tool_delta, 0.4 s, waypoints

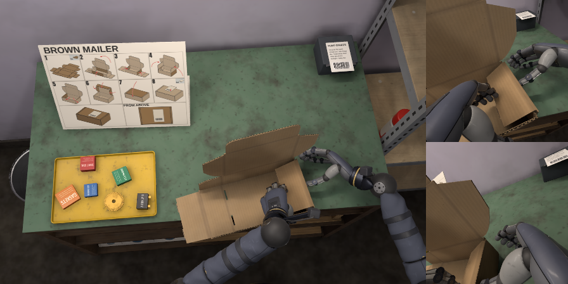R 291 1209 378, -89 44 -14, -10 12 99, 76, tips 15 0 124, 21 91 126, 4 91 125, -12 92 122, -27 91 109. L 227 1204 263, 42 91 1, 24 -10 -97, 79, tips 15 0 124, 21 -93 125, 4 -94 125, -13 -94 122, -27 -94 108. Base. Camera 1266, 0 93 36, 100 0 0

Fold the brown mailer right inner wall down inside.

R502505504510500495513t501493500i500506500m500507500r500507500l499507497 L500500501500500500501t500501500i500498500m500500500r500500500l500498500 B500500500
